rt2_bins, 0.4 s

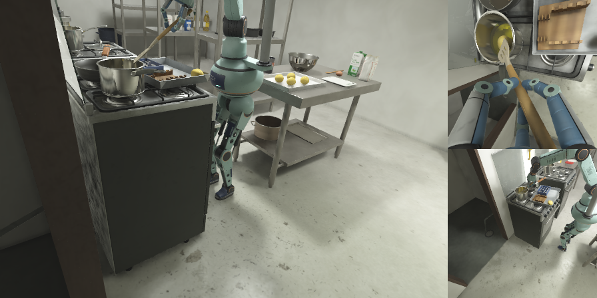R 541 287 1185, 33 -12 -93, -84 40 -35, 9, tips 0 -16 145, 5 4 145, -12 8 146. Base. Camera 1078 1317 1314, -56 -67 -49, -80 60 10

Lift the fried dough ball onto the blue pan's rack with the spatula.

0 157 111 113 156 170 128 242 128 128 128 128 128 128 128 128 128 128 128 128
